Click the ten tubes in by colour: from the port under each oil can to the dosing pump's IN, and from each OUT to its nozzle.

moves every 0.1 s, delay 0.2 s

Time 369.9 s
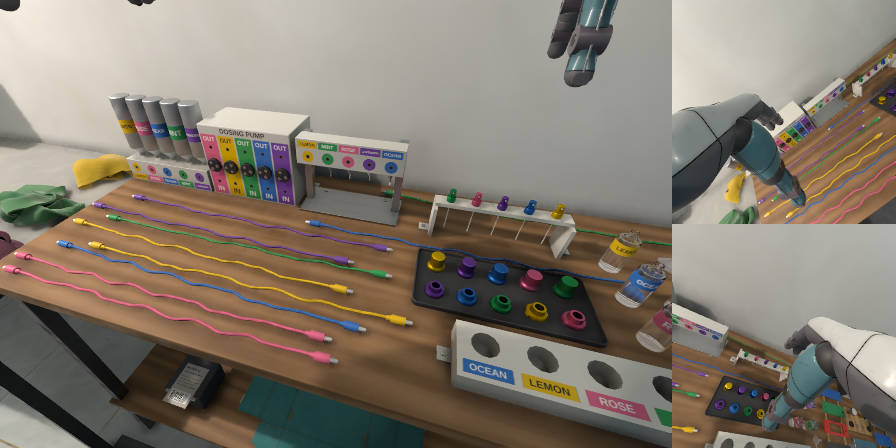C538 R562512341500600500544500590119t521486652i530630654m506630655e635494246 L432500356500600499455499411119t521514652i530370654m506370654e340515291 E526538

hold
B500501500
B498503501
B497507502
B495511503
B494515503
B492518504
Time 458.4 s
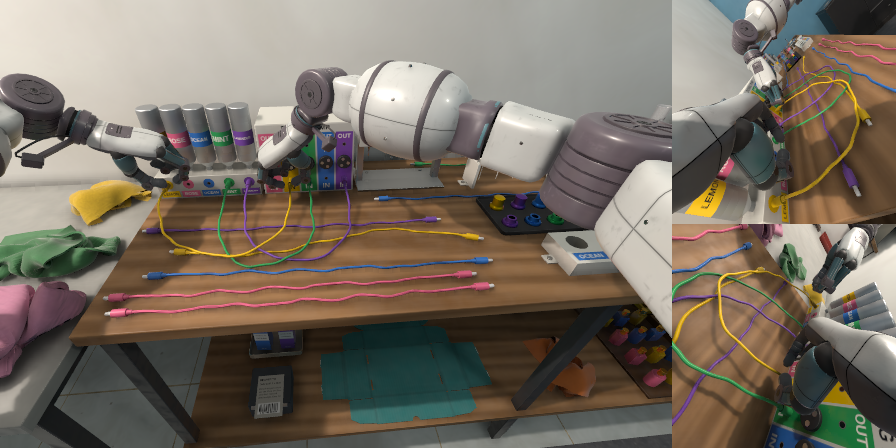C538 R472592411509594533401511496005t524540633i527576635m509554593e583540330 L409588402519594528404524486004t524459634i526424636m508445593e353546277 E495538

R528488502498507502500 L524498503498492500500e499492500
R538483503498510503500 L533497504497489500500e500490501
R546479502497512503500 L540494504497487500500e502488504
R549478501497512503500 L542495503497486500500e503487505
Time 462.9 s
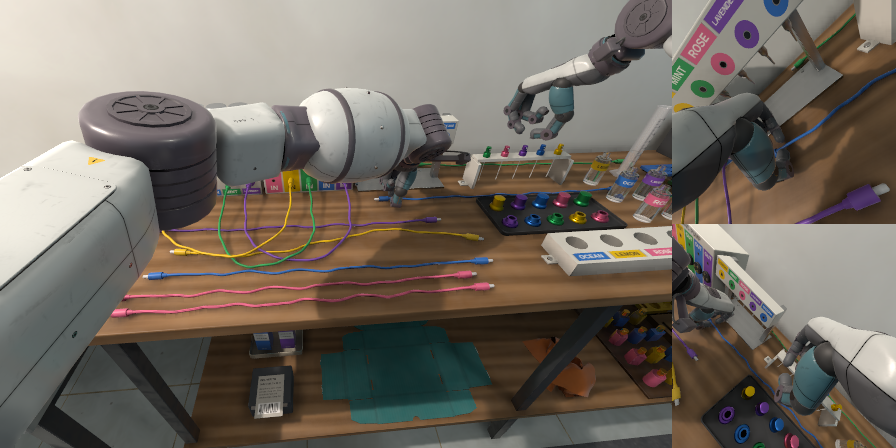C538 R605564413499600500458500591005t524540633i527576635m509554593e652531284 L537611418484599499506500400004t524459634i526424635m508445593e454536326 E495538

Lt500499500i500501501
Lt500495500i501504501
hold
Li500505501
Lt500496500i500504501
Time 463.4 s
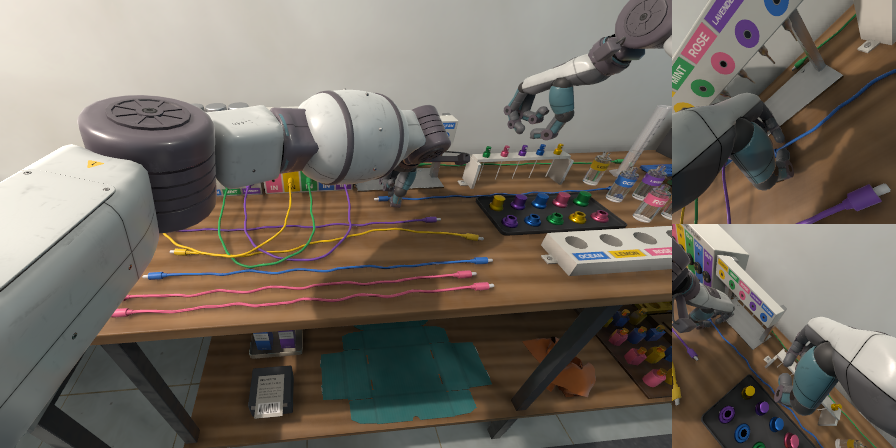C538 R605564412499600500458500591005t524540633i527576635m509554593e652531284 L536611418484599499506500400001t525457634i527426635m508445593e453536326 E495538

Li500504501
Lt500496500i501504501
Lt500496499i501505500
Lt500495499
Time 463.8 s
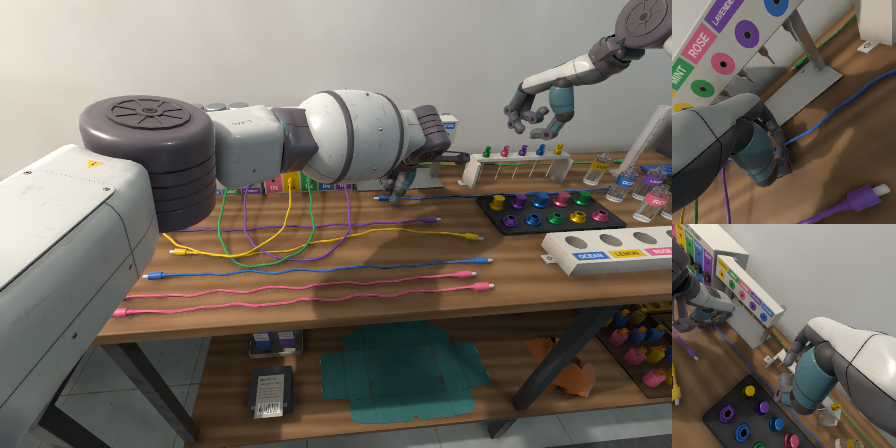C538 R605564412499600500458500591005t524540633i527576635m509554593e652531284 L536611418484599499506500400000t524453634i527431635m508445593e453536326 E495538

Lt500498499i500501500
L500503499t500495497i500504498m500500499
R498502501500501500500 L500500499m500500498e500504501
R496505501 L499494498m500500497e495505500
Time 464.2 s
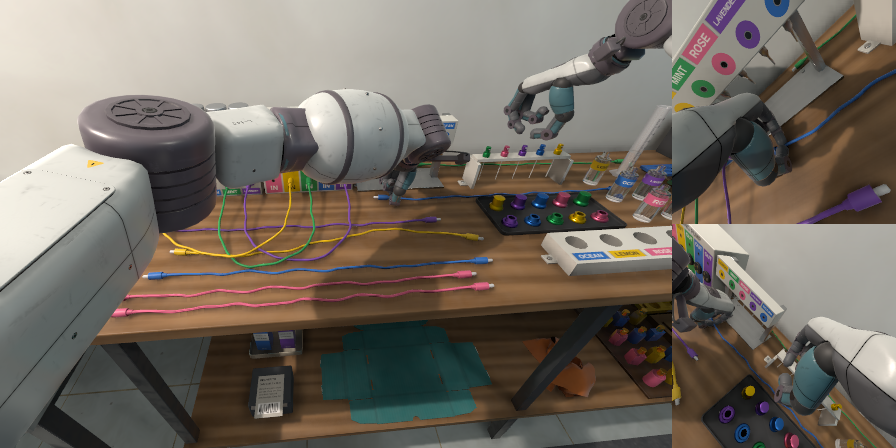C538 R605564412499600500458500591005t524540633i527576635m509554593e652531284 L536611418484599499506500400000t525452634i528432636m508445593e453536326 E495538

R492508501500502500500 L493482494500501500500e486500501
R489510500500502500500 L485472490500502500500
R487511500500502500500 L474468486500502500500m500501498
R488512501500503499500 L466468483499502500500
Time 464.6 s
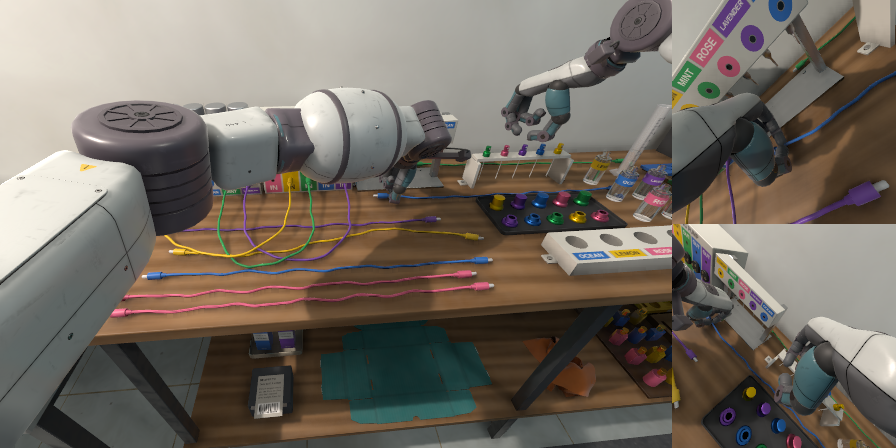C538 R602566413499600500460500592005t524540633i527576635m509554593e651531284 L534606416484599499505500400000t524452634i527432635m509445590e447536325 E495538

R488512501500503499500 L459473484e452482494
R488512501500503500500e499499502 L454478485e450483491
R489512501500503500500 L450485486499501500500e449488489
R488511501500503500500 L449491486m500500501e448493486
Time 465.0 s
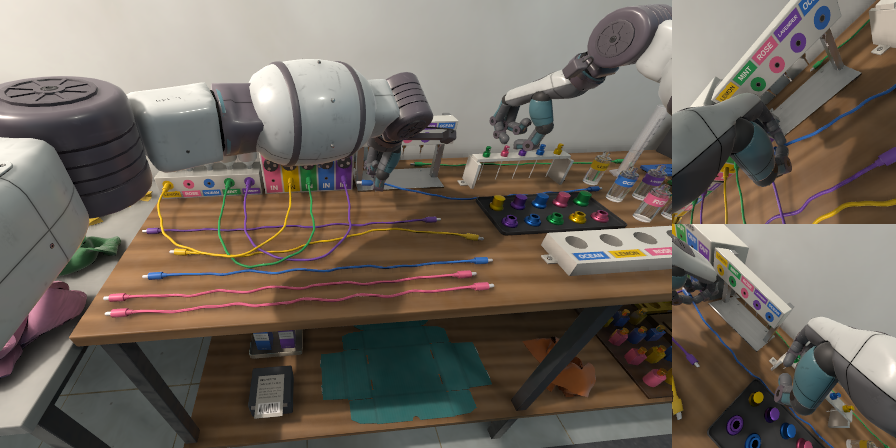C538 R597571413500600500464500593005t524540633i527576635m509554593e651532285 L520594410484599500503500400000t524452634i527432635m509446588e427528323 E495538

R487512501500503500500 L448495486e451496485
R488513501500503500500 L447498486499501500500e450497482
R489512501 L447499487e450498479
R488511501500502500500 L447498487499501500500e453499478
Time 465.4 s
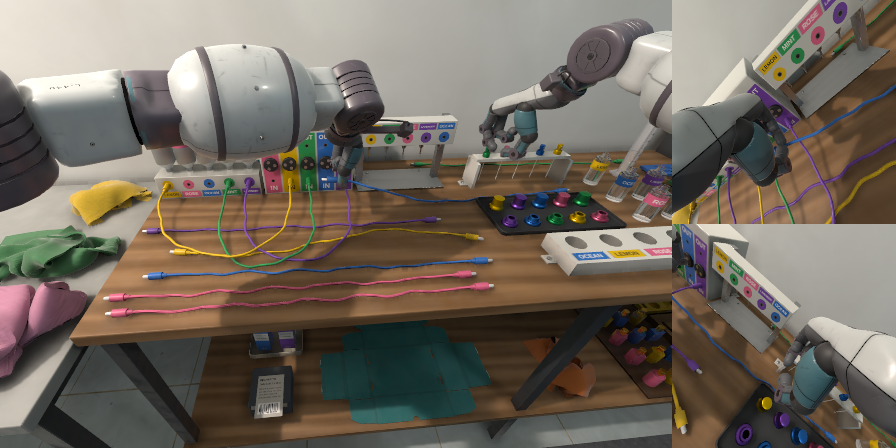C538 R592576414500600500468500595005t524540633i527576635m509554593e650533286 L498590404484599500502500400000t524452634i527432635m509446589e405526317 E495538

R487511501500503500500 L447498486e455498476
R488513501500503500500 L447499486499501501500e456499474
R489512501501503500500 L447498487m500500499e457501472
R489513501500503500500 L448499487499501500500e458501470
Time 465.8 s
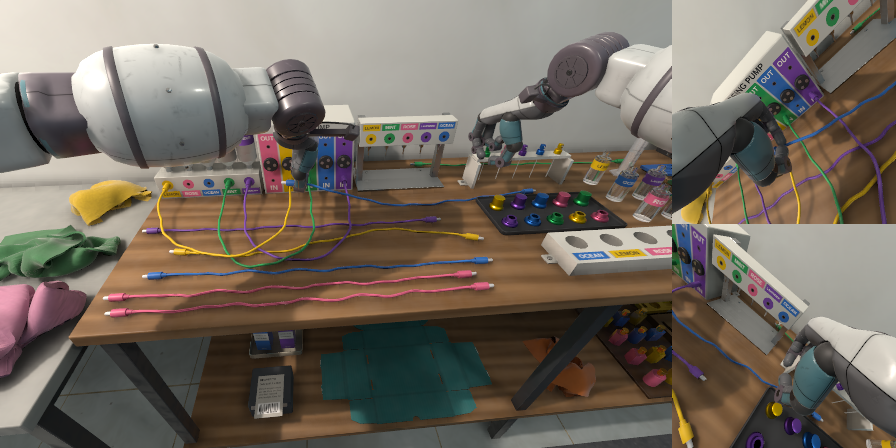C538 R587581414500600500472500596005t524540633i527576635m509554593e648534288 L475589398484599500500500400000t524452634i527432635m509446589e385526306 E495538

R488511501500503500500 L448497487e461499469
R487512501500503500500 L447498486500501500500e461500466
R488512501 L447498486e464503466
R488512501500502500500 L448499486499501500500e467503466
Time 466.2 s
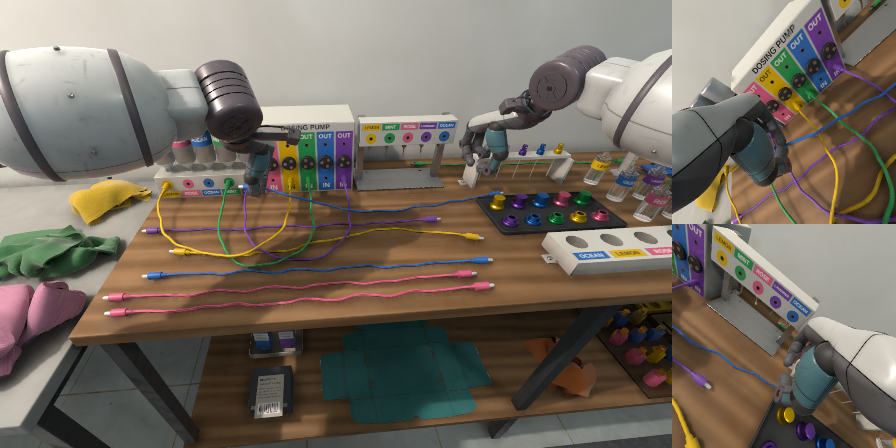C538 R583586414500600500476500597005t524540633i527576635m509554593e647535290 L456589393484599500499500400000t524452634i527432635m509446588e372526297 E495538

R489511501500503500500 L449498488499501500500e470501466
R489512501500503500500 L451499488e473502467
R491509501500502500500 L461499490499501500500e479503473
R493506500500501500500 L474499493e486502481
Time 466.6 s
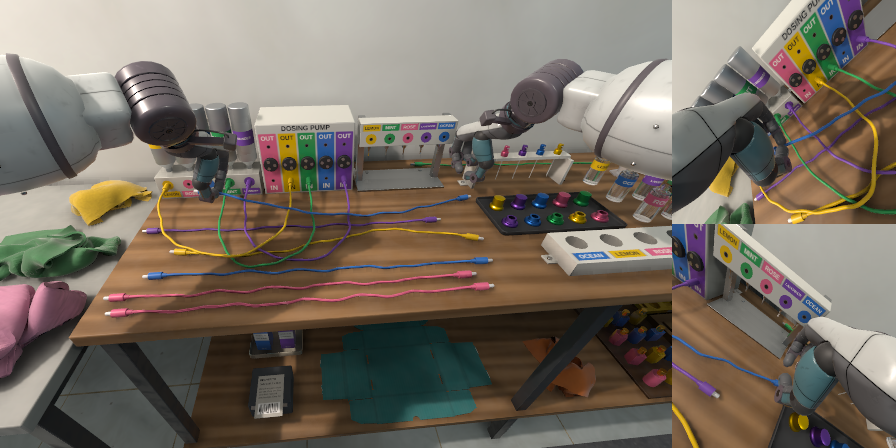C538 R577592415500600500480500598005t524540633i527576635m509554593e645536292 L431588387484599500497500400000t524452634i527432635m509446588e354527278 E495538

L487499497e493500490
L497500499500500501500
hold
hold
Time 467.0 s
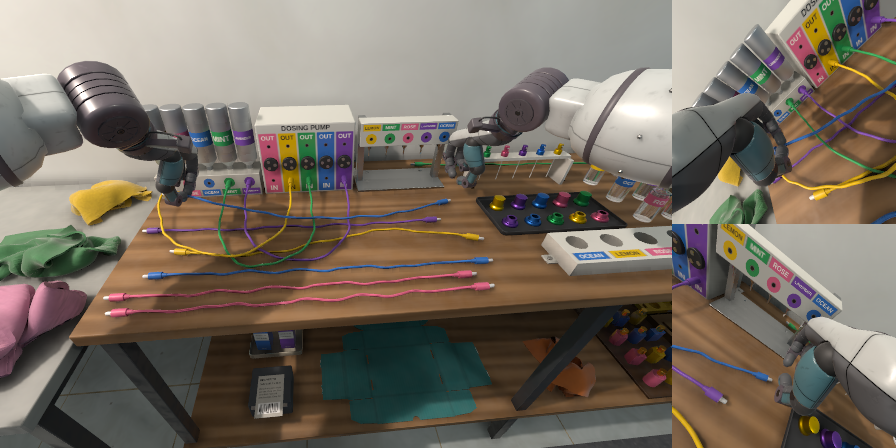C538 R575594415500600500481500598005t524540633i527576635m509554593e644537293 L422587385484599500496499400000t524452634i527432635m509446588e350528273 E495538

hold
hold
hold
R493506499501498497500
R485513497502495495500
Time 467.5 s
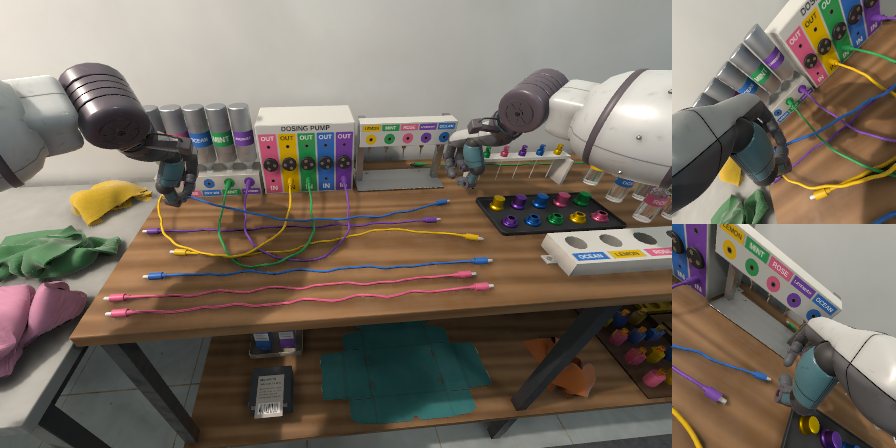C538 R575594415500600500481500598005t524540633i527576635m509554593e644537293 L422588385483599500496499400000t524452634i527432635m509446588e350528273 E495538

R478520495502493493500
R476522495503492491500
R478523495502493492500
R484522496501495494500
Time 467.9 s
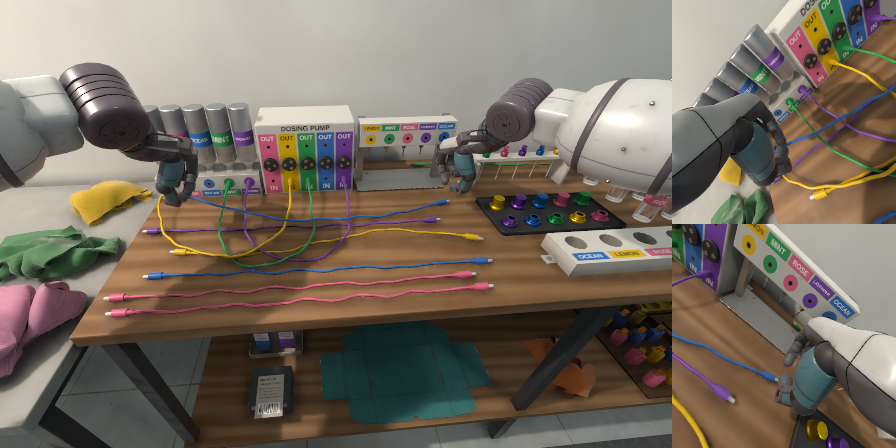C538 R569600414508600503474500596005t524540633i527576635m509554593e641539296 L422588385483599500496499400000t524452634i527432635m509446588e350528273 E495538

R492519498501497497500
R497515500
R500511500
R500507500
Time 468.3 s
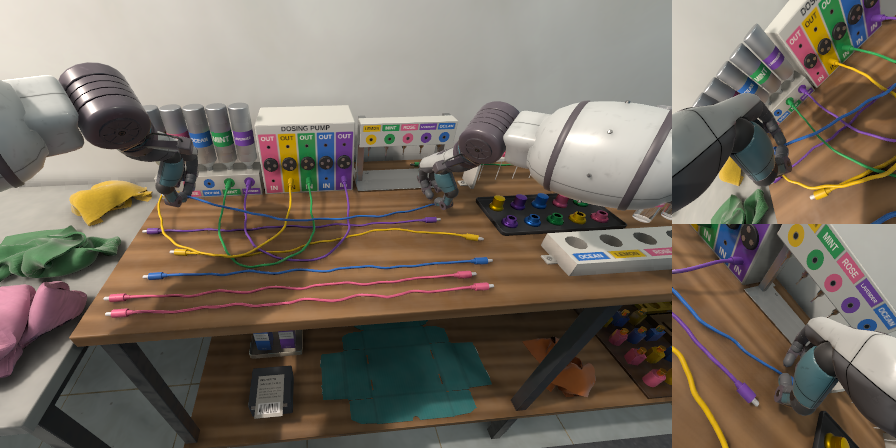C538 R563608413515599505468500595005t524540633i527576635m509554593e639541298 L422588385483599500496499400000t524452634i527432635m509446588e350528273 E495538

hold
hold
Rt500502500i500500501
Rt500505500i500497501
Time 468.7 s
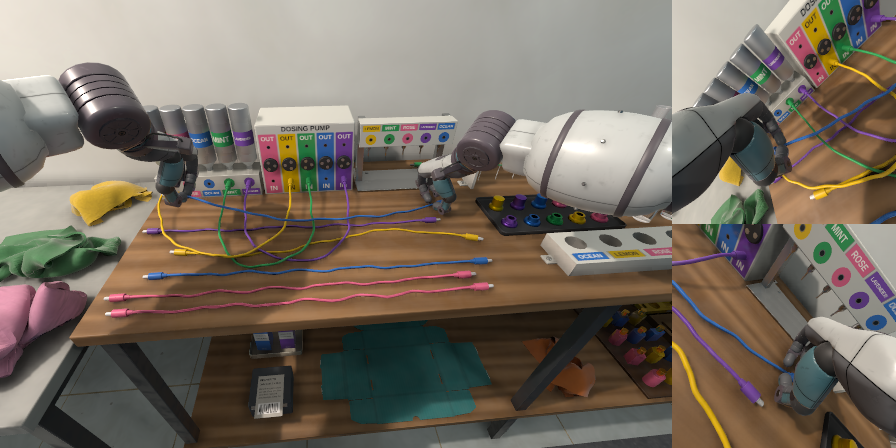C538 R563610413515599506467499595005t524540633i527576634m509554593e639543299 L422588385483599500496499400000t524452634i527432635m509446588e350528274 E495538

hold
Rt500504500i500496501
Rt500503500i500496501
Rt500503500
Rt500503500i500496501
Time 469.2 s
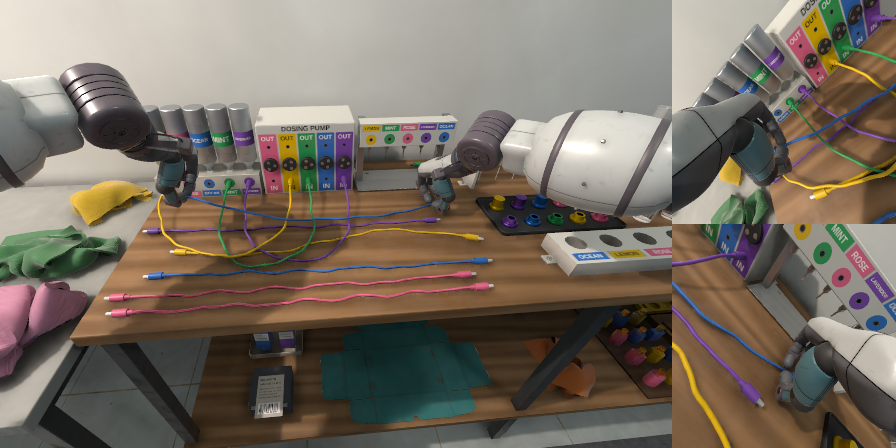C538 R563610413515599506467499595000t524545633i527572634m509554593e639543299 L422588385483599500496499400000t524452634i527432635m509446588e350528274 E495538

Rt500504500i500496501
Rt500504500
Rt500505500i500496501
Rt500501499i500499500
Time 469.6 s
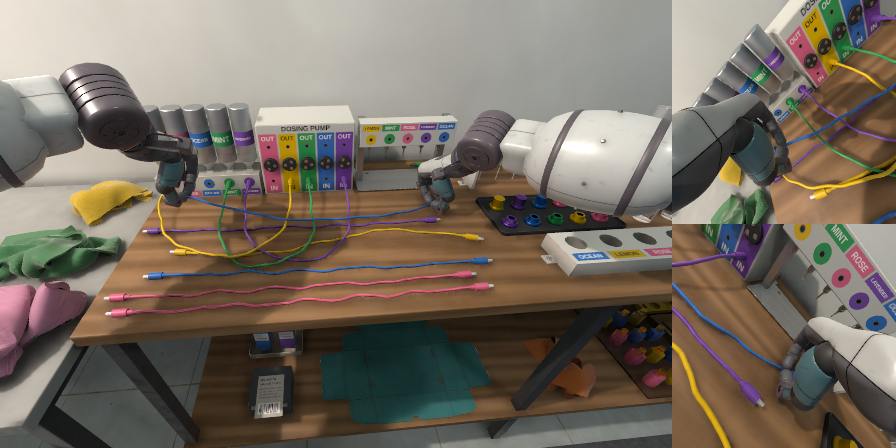C538 R563610413515599506467499595000t524547634i527569635m509554593e639543299 L422588385483599500496499400000t524452634i527432635m509446588e350528274 E495538

Rt502511494i502490495m500500498
Rt504521487i504481488m500499496
Rt505525484i505477485
Rt503521487i504481488m500500496
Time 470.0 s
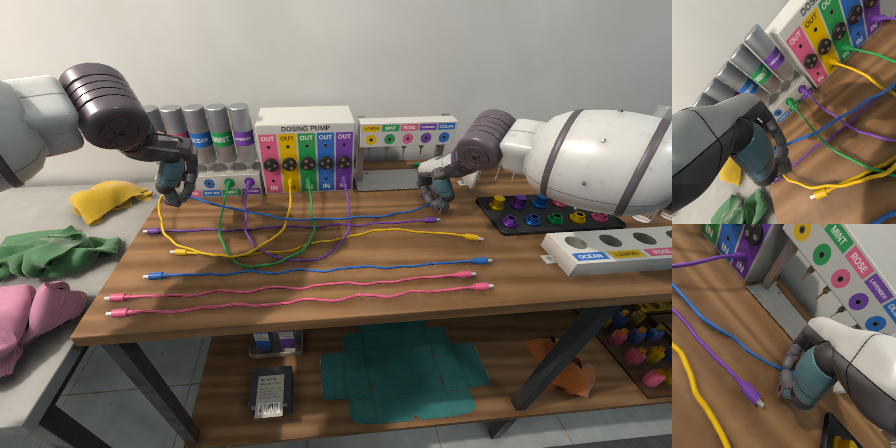C538 R563610413515599506467499595000t524548634i527568635m509554593e639543299 L422588385483599500496499400000t524452634i527432635m509446588e350528274 E495538

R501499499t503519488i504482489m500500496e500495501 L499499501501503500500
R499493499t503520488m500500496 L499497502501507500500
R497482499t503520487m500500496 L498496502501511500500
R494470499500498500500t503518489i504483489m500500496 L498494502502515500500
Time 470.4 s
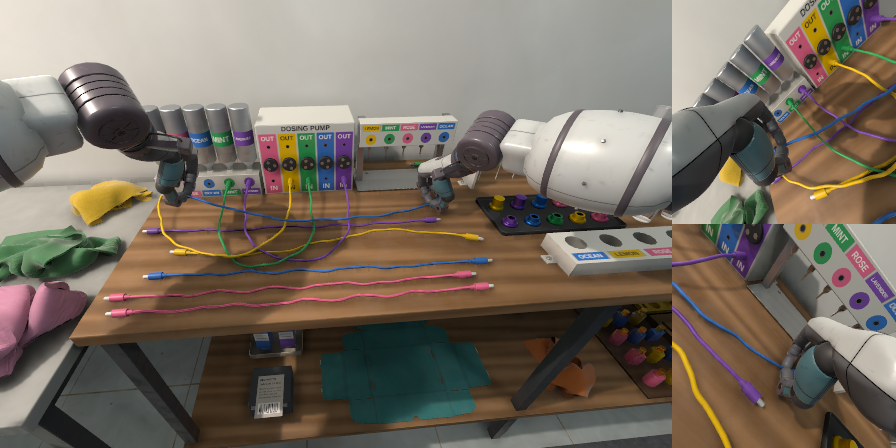C538 R563609413515599506467499595000t524550633i528567635m509554587e639541298 L421587385483599501493500400000t524452634i527432635m509446588e350528272 E495538

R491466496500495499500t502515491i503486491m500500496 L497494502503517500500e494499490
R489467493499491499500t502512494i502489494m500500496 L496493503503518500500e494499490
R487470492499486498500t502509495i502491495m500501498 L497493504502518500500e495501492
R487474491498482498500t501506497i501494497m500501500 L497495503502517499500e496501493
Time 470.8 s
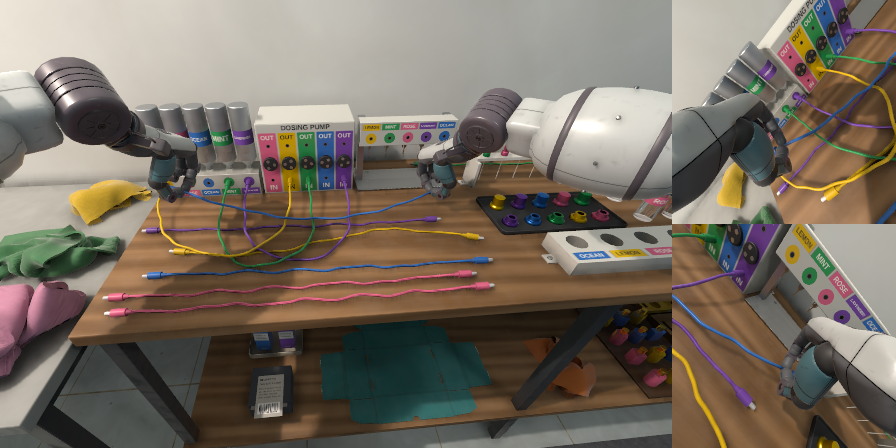C538 R560598412515599507463500593000t524550634i528567636m509554582e639536298 L421585386484598508471503404000t524452634i527432635m509446588e347528268 E495538

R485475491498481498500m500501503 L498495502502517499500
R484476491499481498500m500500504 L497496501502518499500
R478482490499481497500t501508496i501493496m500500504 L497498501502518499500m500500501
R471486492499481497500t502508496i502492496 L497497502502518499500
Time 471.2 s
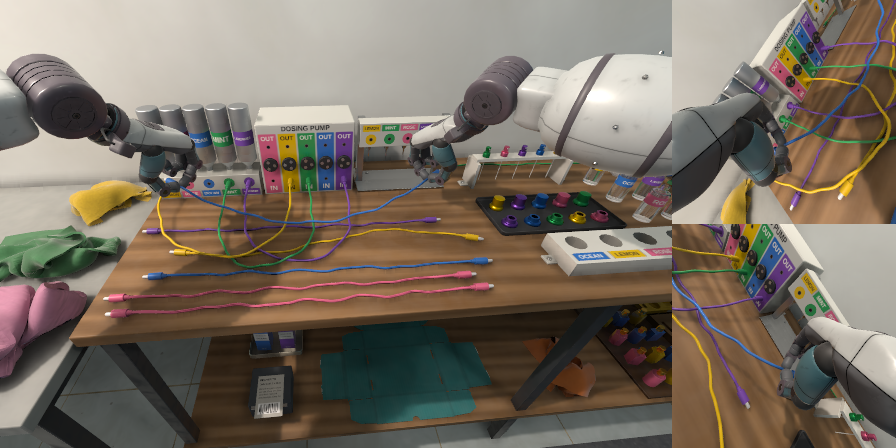C538 R554587408517598509440503580000t523549634i527568636m509555582e639533299 L420583388487598514447505415000t524452634i527432635m509446588e345529266 E495538

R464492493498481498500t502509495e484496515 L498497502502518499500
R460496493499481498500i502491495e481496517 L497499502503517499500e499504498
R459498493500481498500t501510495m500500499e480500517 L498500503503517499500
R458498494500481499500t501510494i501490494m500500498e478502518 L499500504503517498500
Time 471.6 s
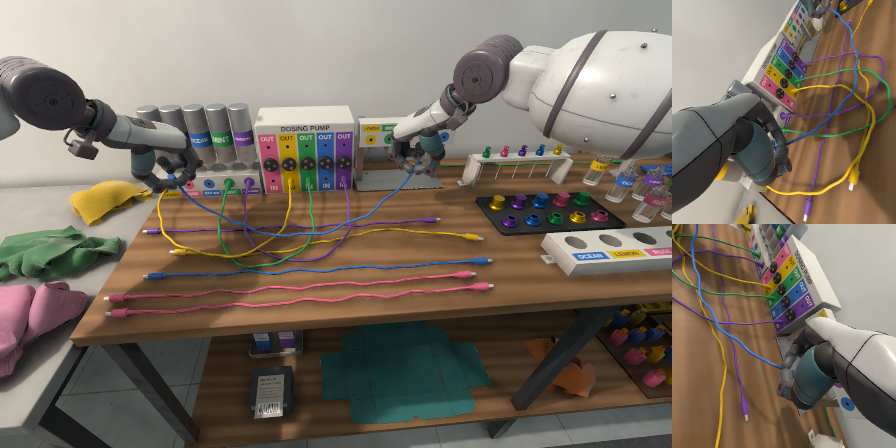C538 R541581404518598513421506560000t524549634i528568636m509555585e633530304 L419581388493598520427509432000t524452634i527432635m509446589e344531264 E495538

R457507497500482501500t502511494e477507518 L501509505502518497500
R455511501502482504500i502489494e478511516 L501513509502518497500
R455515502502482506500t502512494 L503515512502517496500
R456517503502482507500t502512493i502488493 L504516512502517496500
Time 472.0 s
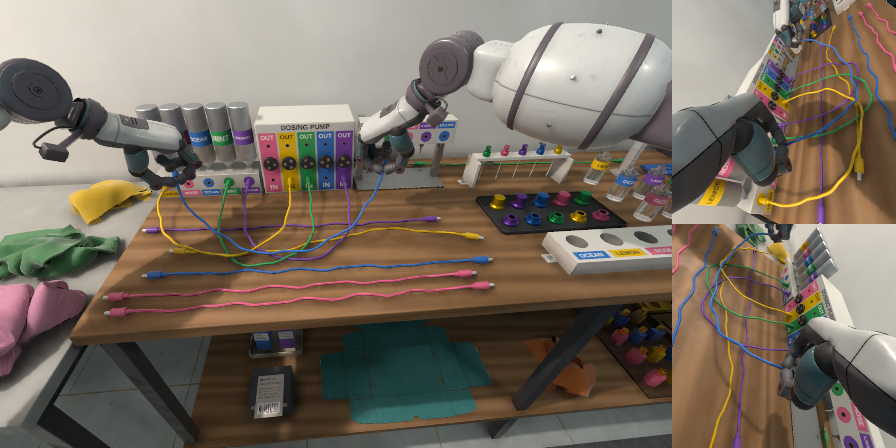C538 R522582403514597518407506536000t524549634i527568636m509555583e623533312 L419583391502597525413514453000t524452634i527432635m509446589e346536267 E495538

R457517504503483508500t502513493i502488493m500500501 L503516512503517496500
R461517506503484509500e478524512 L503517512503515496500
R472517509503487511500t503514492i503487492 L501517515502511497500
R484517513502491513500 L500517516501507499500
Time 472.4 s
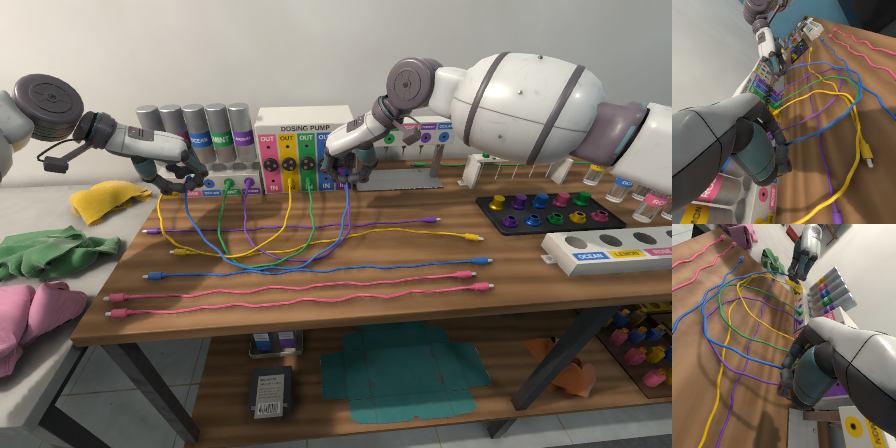C538 R505588404501597523401497514000t524549634i527568636m509555583e615541317 L421589395513595527405520474000t524452634i527432635m509446589e350543273 E495538

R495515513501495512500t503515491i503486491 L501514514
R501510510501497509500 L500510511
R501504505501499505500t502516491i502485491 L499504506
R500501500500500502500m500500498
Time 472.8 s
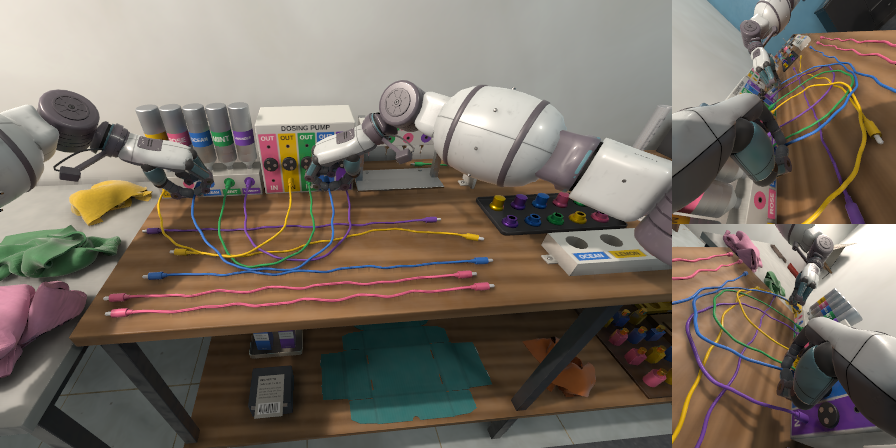C538 R496595409480595525402480499000t524549634i528568636m509555584e610554318 L422596402519595527404523486000t524452634i527432635m509446589e356549280 E495538

Rt502513493i502487493m500500496 Lm500499499
R500500500t501513492
Rm500501497 L500500500
Rt500514492
